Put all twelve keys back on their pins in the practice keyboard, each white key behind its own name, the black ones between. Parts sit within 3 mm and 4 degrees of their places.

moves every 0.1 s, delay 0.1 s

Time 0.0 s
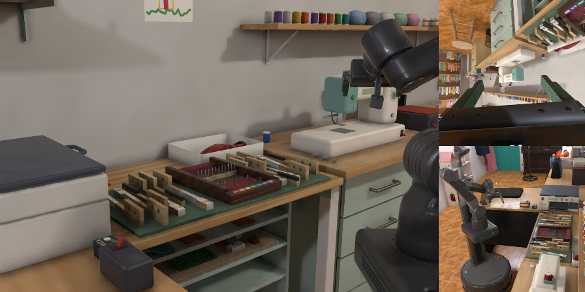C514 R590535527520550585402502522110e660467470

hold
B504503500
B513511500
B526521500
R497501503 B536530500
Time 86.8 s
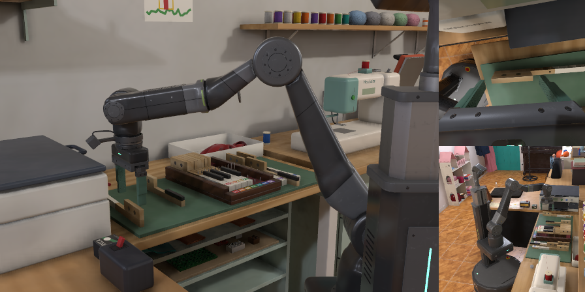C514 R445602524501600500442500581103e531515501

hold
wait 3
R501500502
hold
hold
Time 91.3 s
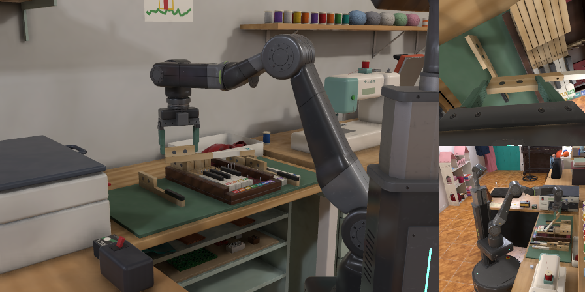C514 R471587585500600500596500529089e540514523

R515499534500535500500
R516499535500535500500
R517499536501535500500
R518499538501534500500
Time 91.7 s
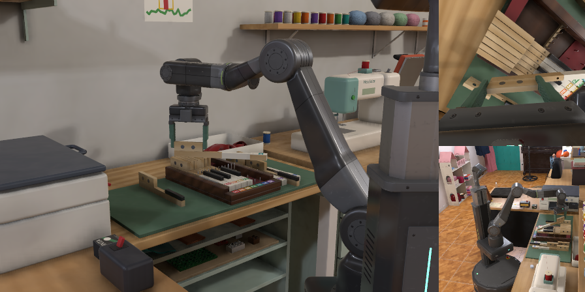C514 R477587600499600499597501476089e540516531

R519499540500533500500
R519502541500530500500
R517504539500526500500
R513506528500518500500
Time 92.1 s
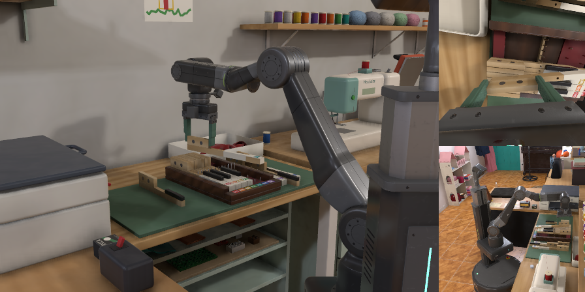C514 R485588617499600500576500435089e539521541

R508508516501510500500
R504507507501505500500
R503504503
hold
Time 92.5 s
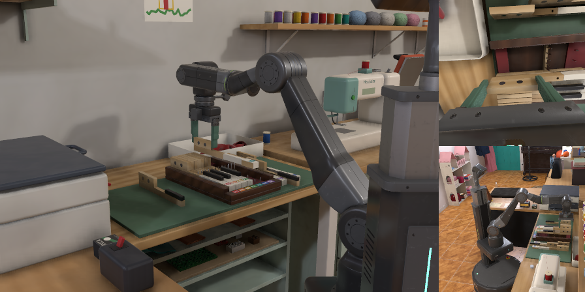C514 R488591624499600500565501424089e539524546

R501499499500500500500
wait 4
R501498498
hold
hold
hold
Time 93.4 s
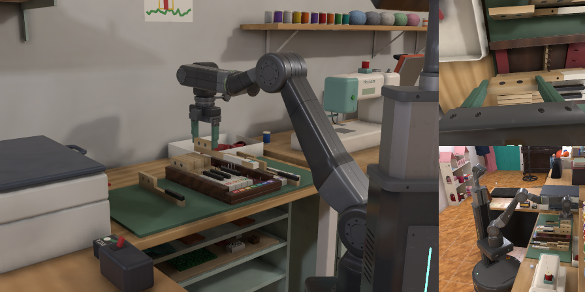C514 R488591624499600500565501424089e539524547

hold
R501500498499501500500
R501502498
R501503499
R501504499
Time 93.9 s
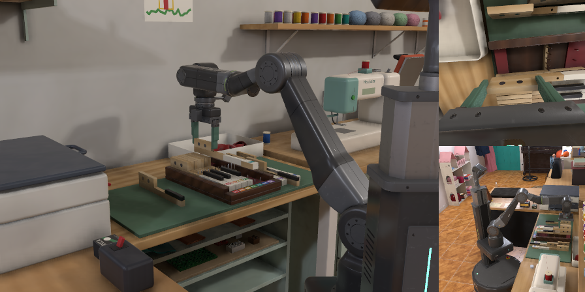C514 R488592624499600499565500424089e539525547

R501504499
R501504499
R501504499
R501505499
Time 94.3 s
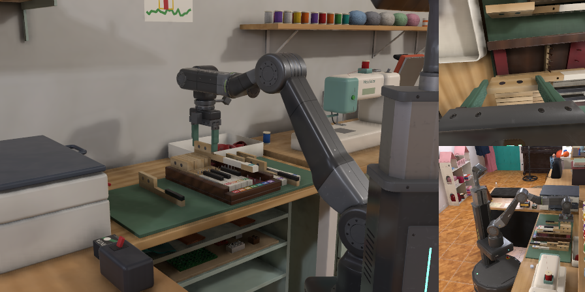C514 R488594624499600499565500424089e539525547

R501505499
R500504499
R500504499
R501504499
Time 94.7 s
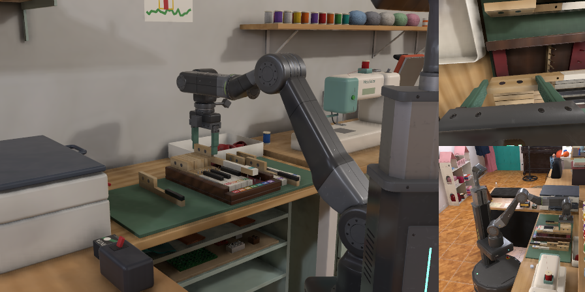C514 R488596624499600499565500424089e539525547

R501506499
R501498499500500500500
R501492499500500500500
R501495499
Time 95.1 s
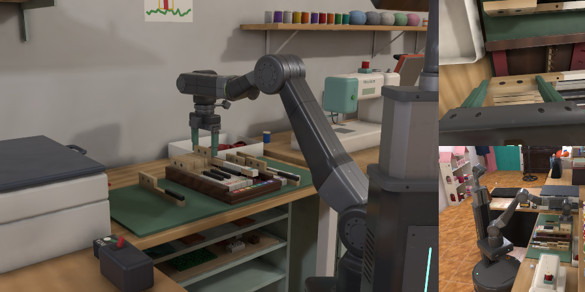C514 R488597624500600499565499424089e538525547

hold
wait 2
R501498499
R501496499
R501496499501500500500
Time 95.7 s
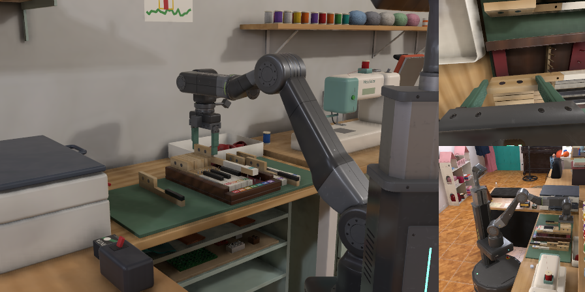C514 R488596624499600499565500424089e539525547

R501496500
hold
hold
R501498499
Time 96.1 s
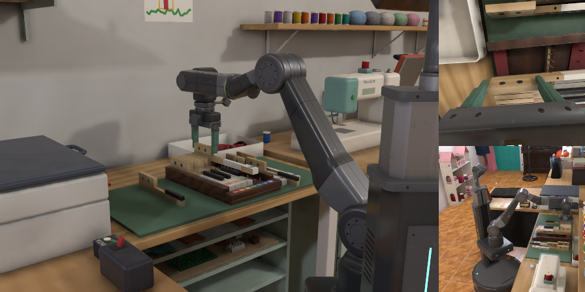C514 R488595624499600500565500424089e539525547

hold
hold
hold
R501499499500499500500
R501500499
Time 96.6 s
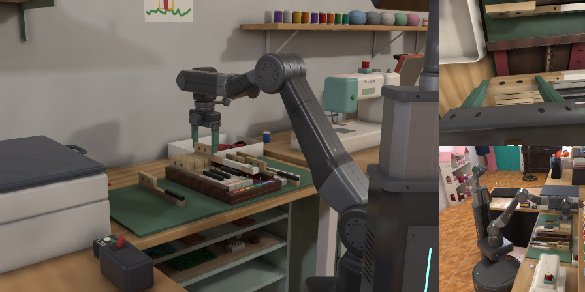C514 R488595624499600500565500424089e539525547

R500501499
R500503499
R501504499
R501504499
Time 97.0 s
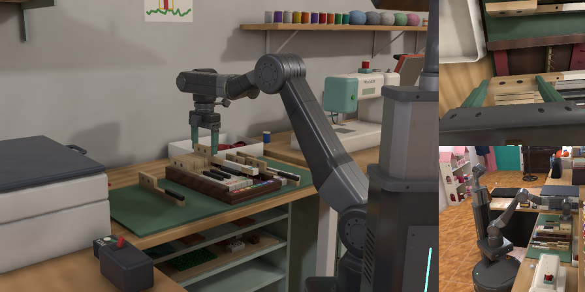C514 R488596624499600500565500424089e538525547

R501504499
R501505499
R501505499
R501504499
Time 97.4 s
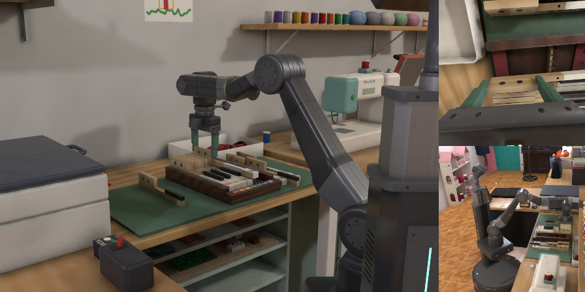C514 R488599624499600500565500424089e538525547

R501504499
R501504499
R501504499
R501504499
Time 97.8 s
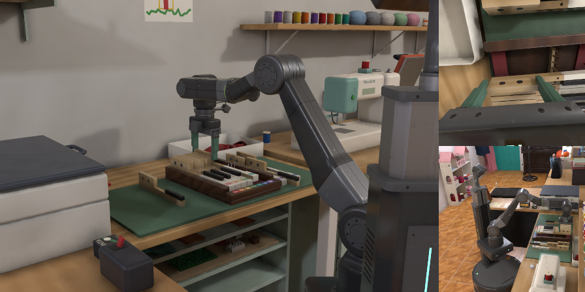C514 R488601624499600500565500424089e538526547

R501504499
R501504499
R501503499
hold
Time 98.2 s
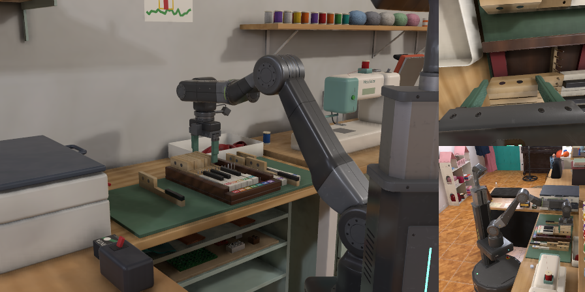C514 R488603624499600500565500424089e538526548

hold
R501499499501500500510
hold
hold
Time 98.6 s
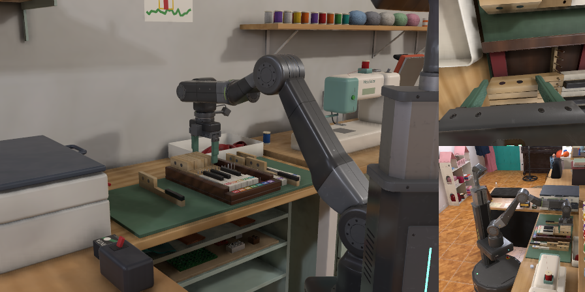C514 R488603624500600501565501424089e538526548

hold
hold
hold
hold
hold
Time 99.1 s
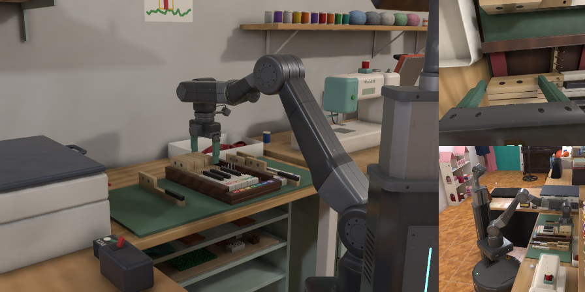C514 R488604624500600501565501424099e538526547

R501486500
R505474501500498500500
R521474505504488497500
R536482511508477493460
R541490513511469491460
